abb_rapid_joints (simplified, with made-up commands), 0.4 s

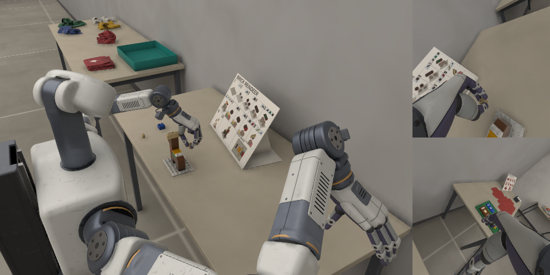R joints 134 65 -109 103 -106 111 -90, 498 -439 328, 0 0 -100, 42 -91 0, 96, tips 15 -12 123, 21 106 124, 4 106 125, -13 107 122, -28 104 102. L joints 49 77 -39 120 86 -67 3, 476 297 147, 0 1 -100, -80 60 0, 7, tips 16 -36 123, 24 -56 125, 6 -60 125, -10 -43 56, -22 -41 51. Torso joints 596. Base. Camera 25 -700 853, 39 75 -53, 88 -48 -2
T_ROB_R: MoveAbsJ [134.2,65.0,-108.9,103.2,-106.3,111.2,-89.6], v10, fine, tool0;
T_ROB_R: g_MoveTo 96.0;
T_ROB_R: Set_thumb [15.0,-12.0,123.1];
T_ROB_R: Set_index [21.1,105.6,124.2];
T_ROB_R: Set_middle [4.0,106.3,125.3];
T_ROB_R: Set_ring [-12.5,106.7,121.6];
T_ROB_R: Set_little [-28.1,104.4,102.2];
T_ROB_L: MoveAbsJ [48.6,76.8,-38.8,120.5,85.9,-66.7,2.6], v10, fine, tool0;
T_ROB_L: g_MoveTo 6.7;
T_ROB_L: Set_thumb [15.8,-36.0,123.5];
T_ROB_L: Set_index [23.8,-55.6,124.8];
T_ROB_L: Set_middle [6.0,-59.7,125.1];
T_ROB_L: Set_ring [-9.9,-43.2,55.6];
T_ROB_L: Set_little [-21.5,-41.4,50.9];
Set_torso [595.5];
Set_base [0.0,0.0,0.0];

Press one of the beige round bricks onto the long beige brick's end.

T_ROB_R: MoveAbsJ [134.2,64.9,-109.0,103.1,-106.4,111.2,-89.7], v10, fine, tool0;
T_ROB_L: MoveAbsJ [46.3,93.4,-34.6,113.7,113.2,-66.4,-27.2], v300, fine, tool0;
T_ROB_L: g_MoveTo 0.0;
T_ROB_L: Set_thumb [15.6,-46.4,119.8];
T_ROB_L: Set_index [23.1,-52.3,123.7];
T_ROB_L: Set_middle [5.8,-52.7,122.2];
T_ROB_L: Set_ring [-10.0,-43.5,55.4];
T_ROB_L: Set_little [-21.1,-41.4,50.9];
